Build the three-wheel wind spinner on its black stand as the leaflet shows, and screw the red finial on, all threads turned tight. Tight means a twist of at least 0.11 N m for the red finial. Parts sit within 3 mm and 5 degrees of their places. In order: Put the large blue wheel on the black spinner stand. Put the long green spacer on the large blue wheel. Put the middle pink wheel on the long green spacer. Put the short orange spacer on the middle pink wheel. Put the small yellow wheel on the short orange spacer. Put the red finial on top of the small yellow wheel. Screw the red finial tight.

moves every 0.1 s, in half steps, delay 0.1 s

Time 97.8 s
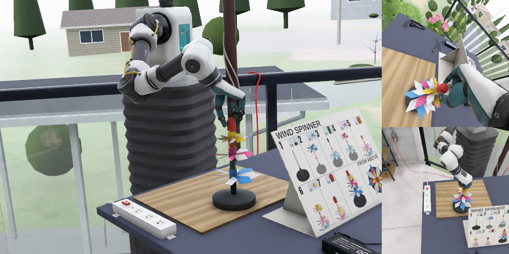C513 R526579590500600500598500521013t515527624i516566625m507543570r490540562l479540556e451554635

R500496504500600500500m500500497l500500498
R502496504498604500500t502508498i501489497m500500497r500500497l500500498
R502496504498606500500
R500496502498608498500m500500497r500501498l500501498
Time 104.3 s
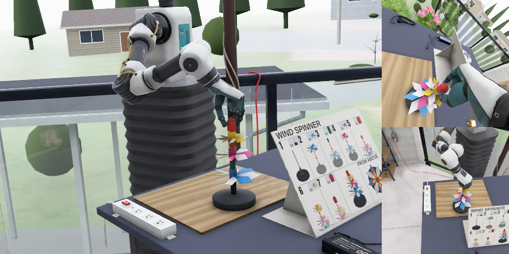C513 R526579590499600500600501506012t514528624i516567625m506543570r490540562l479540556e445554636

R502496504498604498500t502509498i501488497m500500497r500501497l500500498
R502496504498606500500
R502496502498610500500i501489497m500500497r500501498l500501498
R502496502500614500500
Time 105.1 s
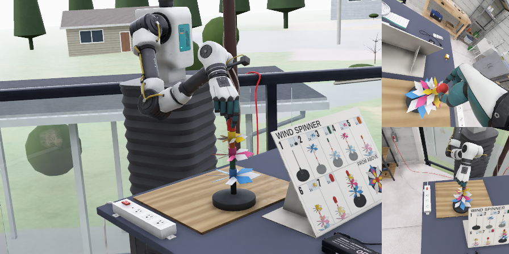C513 R526579590501600501517500401013t515527624i515566625m506544563r490542556l478541552e468575655

R500494504500548502500t500501500i500499500m500499501r500500501l500500501
R500494504500524502500t501498500i500502500l500499501
Rt501497500i500502500m500499500
R500496504
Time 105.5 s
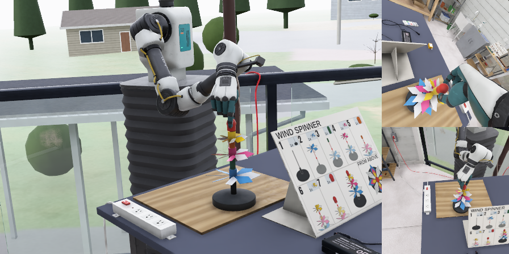C513 R526579590501600500480500402015t515526624i515568625m506544564r490542557l478541552e481575659

Ri500501500
hold
R500496502500496500500
R498496502500474500500m500500504r500498503l501499502
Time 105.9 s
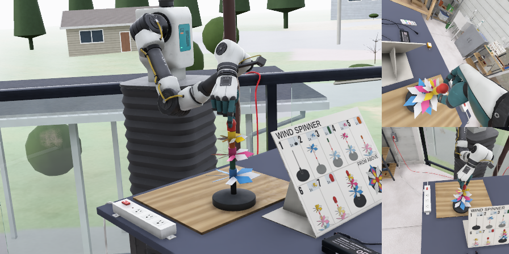C513 R526579590500600500479500402018t516524624i515569625m506543563r490542557l478541552e482575659

R498496502500444500500m500500506r500497504l501498503
R496496502500414500500i500501500m500500508r500499506l501499505
R498496502500396500500m500500506
R498496504500386500500m500500504r500501503l500500503
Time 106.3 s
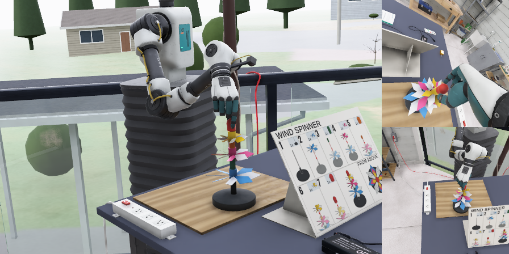C513 R526579590499600500520500402018t516524624i515570625m506543571r490540562l479539556e471575656

R500496506500384498500r500500502
R500496506502386498500r500500502l500500502
R502494506502388498500m500500501
R502494504502394498500
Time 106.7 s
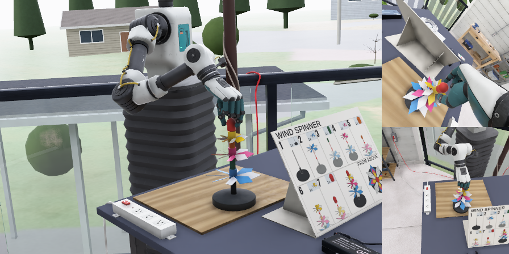C513 R526579590498600500583501444018t516524624i515571625m506543573r490540565l478539559e445564643

R502494502502398498500
R502494500502398498500
R502494500500396498500
R502496502500408498500t500504500i500496500
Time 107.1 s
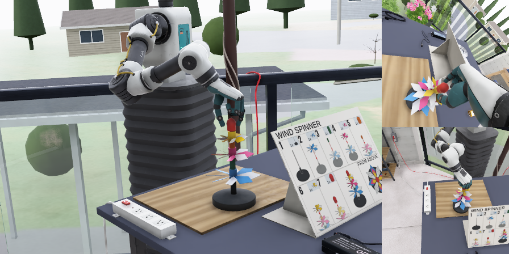C513 R526579590499600500599501510018t516524624i515571625m507543574r490540566l478539560e445554636

R502496506500438498500
R502496506500484500500i500495500
R498496504500540500500t499503499i500497499
R496496502500580500500t500508498i501494498m500501498r500500498l501500498
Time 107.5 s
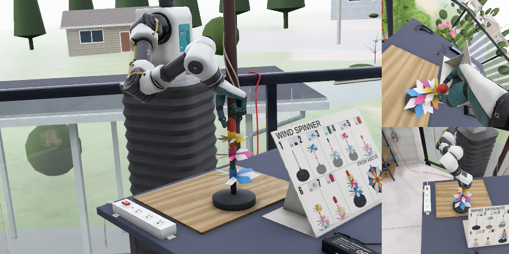C513 R526579590500600500592500540015t516525625i515567625m507543574r490540566l478539560e456553635

R496496504500598500500t501512497i501491497m500500497r500500497
R500494504500602498500t502510498i501490498m500500497l501500497
R502494504500602498500i501489497m500500497r500500497
R502494504498604498500m500500497r500500497l501500497
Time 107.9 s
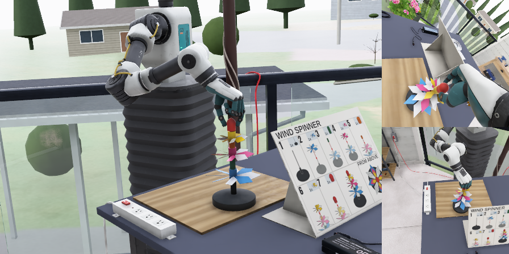C513 R526579590499600500597501477012t514528624i515568625m507543571r490540563l479539557e441555637

R502496504498608500500m500500497r500500497
R502494502498612500500m500500497r500500497l500500498
R502494502500614500500t502509498i501490498m500500497r500500497l500500498
R500494502498616500500
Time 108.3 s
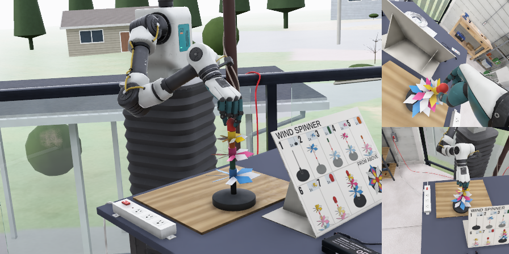C513 R526579590501600500557500418013t515528624i515567625m507543567r491540559l479539554e449568646

R500494504498608502500m500500497r499501498l500501498
R502494504500594504500
R500494504500570502500
R500494504498544502500t502511497m500501499r500501499l500501499
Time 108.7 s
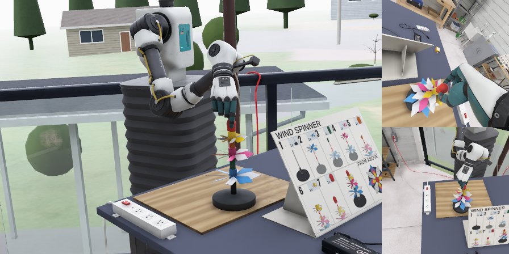C513 R526579590501600500492500400013t514527624i515566625m507544564r490541557l479540552e475576657

R500494502498520502500
hold
Rt504510498m500501500r500502499l500501500
hold
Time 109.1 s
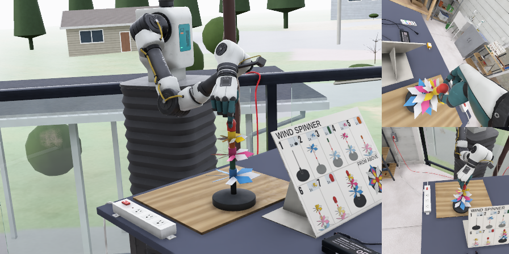C513 R526579590500600500479500402013t514527624i515566625m507545563r490542556l478541551e481575660

hold
Rt505511498i501492498
hold
R498494504
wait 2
R500494502500500500500
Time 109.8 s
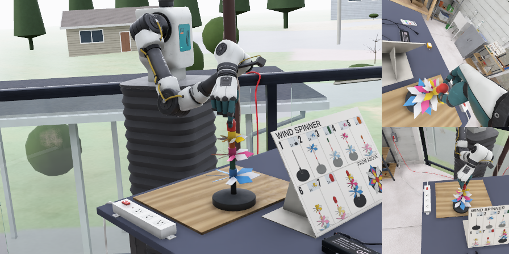C513 R526579590500600500479500402014t514527624i516566625m507545563r490543556l478542551e481575660

R500494502500496500500t502505499i500496499
R500494504500486500500t500499500i500501500
R498494504500464500500t500498500i500502500
R498494504500448500500t501505499i500497499m499498511r500497510l501497508
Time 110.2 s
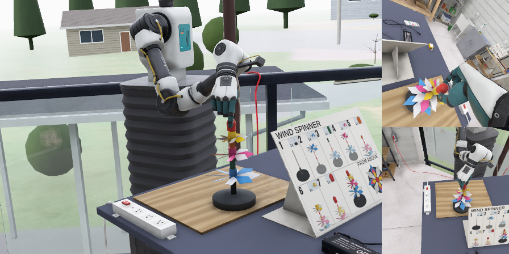C513 R526579590500600500486500401016t514526625i515568625m507545563r490543556l478542551e480575659

R498494502500454500500t502514497i502487497m500498509r500497508l501498507
R498496504500474500500t502523494i503480494m500500504r500499503l501499503
R500496502500502500500t501524492i503477492m500500497r500500497l501500498
R502496502500526498500l501500498
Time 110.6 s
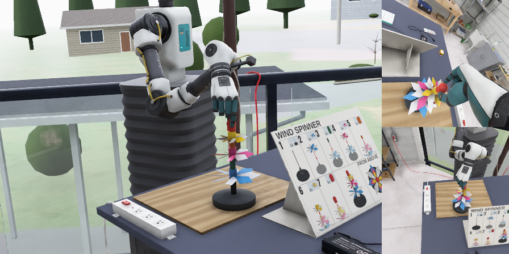C513 R526579590499600500511500401012t517528624i516567625m507544570r490541562l479540557e472576656

R502494502500540498500i503478493m500500497r500500497l500500498
R500494502498542500500m500500497l500500498
R498494502498534502500m500500497r500501497l500500498
R498494504500524500500
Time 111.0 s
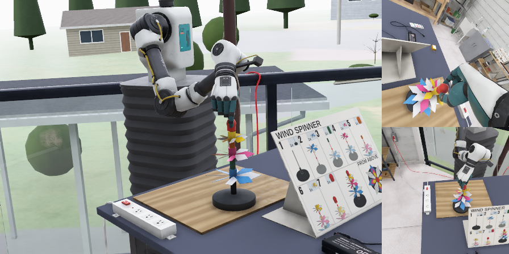C513 R526579590500600500487500401012t512528624i515566625m507543566r490540559l479540554e478575659

R498494504500512500500t507523493m500501498l500501498
hold
Rr499501499
R498494504
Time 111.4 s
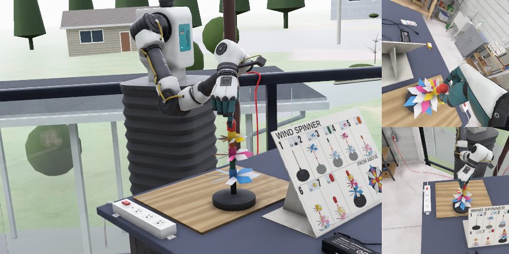C513 R526579590500600500479500402012t512528624i515566625m507544564r490541557l479540552e481575659

Rm500501499r500501499l500501499
R498494504500498500500t503512497i502489497
R498494504500492500500t499500500i500499500m500499500r500499500l500499500
R498494504500490500500t500498500i500502500m500499501r500499501l500499501
R498490504500488500500t500496500i500504500
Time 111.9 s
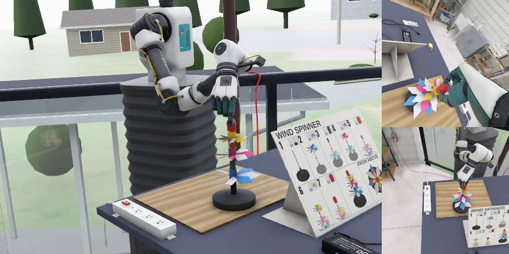C513 R526579590500600500483500402014t512526624i515567625m507544563r490541556l478541551e481575659

R498482502t501490500i500509500m500500503r500500502l501500502
R498470502500496500500t502491500i500510500m500500506r500500504
R494462498500498500500t502494500i500506500m500500506r500499503l501499505
R484458493t502498500i500501500m500500506r500499506l500499503
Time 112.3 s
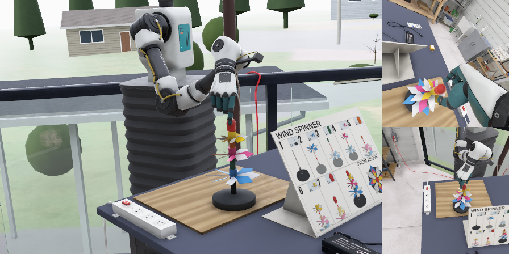C513 R526575590500600500487500401028t513518624i515577625m507544568r490541560l479540553e480574658

R461464482500496498500t501498500i500501500m500500505
R434472472i500501500r500501503l500500502
R416480467t501497500i500502500r500500502
R412480471500502500500
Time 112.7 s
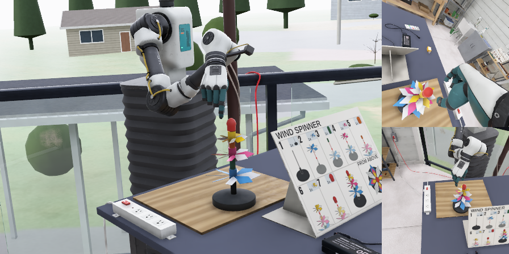C513 R517570585501600500489500401031t514515624i515578625m507544574r490540564l478539557e472571651

R427480478i500502500l500500502
R449480487500502502500t500499500i500501500
R474484493
R490490499
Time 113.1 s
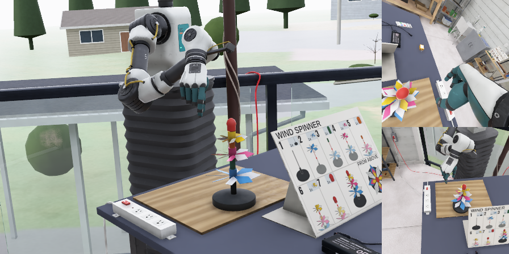C513 R504567580500600500488500401033t515514624i515580625m507544574r490540566l478539559e450563642

hold
hold
hold
hold
R500498502
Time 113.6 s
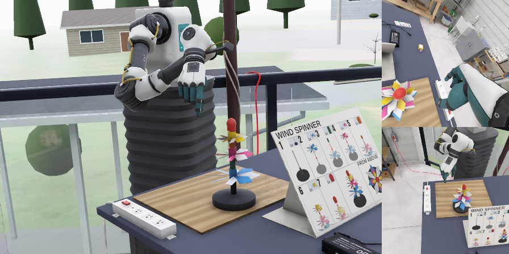C513 R503566580500600500488500401034t515513624i515580625m507544574r490540566l478539559e448561641

hold
R502498502
hold
hold
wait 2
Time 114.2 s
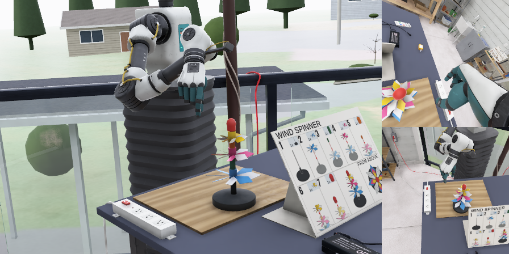C513 R503567580500600500488500401034t515513624i515580625m507544574r490540566l478539559e448561641

hold
hold
hold
hold
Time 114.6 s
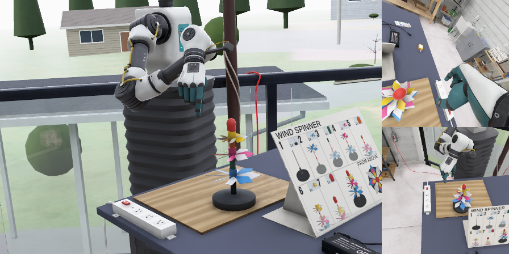C513 R503567580500600500488500401034t515513624i515580625m507544574r490540566l478539559e448561641

hold
hold
hold
hold
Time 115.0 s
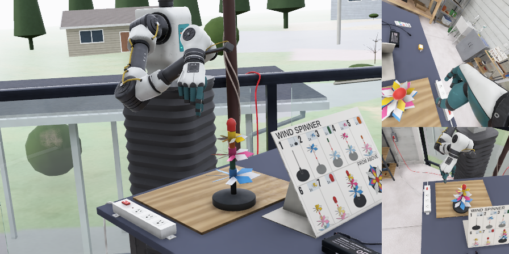C513 R503567580500600500488500401034t515513624i515580625m507544574r490540566l478539559e448561641

done
